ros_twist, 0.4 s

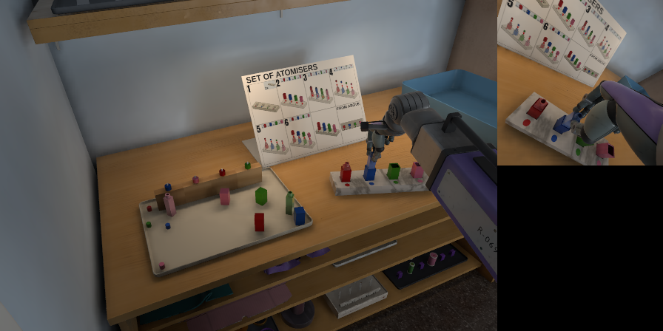R 597 -359 911, 2 -1 -100, 73 -68 2, 13, tips 15 33 122, 23 60 122, 6 61 123, -8 28 64, -17 31 56. Base. Camera 195 430 1466, 63 -52 -57, -66 -75 -5

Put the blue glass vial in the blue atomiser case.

twist: {linear: {x: 0.000, y: -0.001, z: -0.027}, angular: {x: 0.00, y: 0.00, z: 0.00}}
gripper: {position: 0.000}
thumb: {thumb_x: 0.000, thumb_y: 0.000, thumb_z: 0.000}
index: {index_x: 0.000, index_y: 0.000, index_z: 0.000}
middle: {middle_x: 0.000, middle_y: 0.000, middle_z: 0.000}
ring: {ring_x: 0.000, ring_y: 0.000, ring_z: 0.000}
little: {little_x: 0.000, little_y: 0.000, little_z: 0.000}
cmd_vel: {linear: {x: 0.000, y: 0.000}, angular: {z: 0.000}}
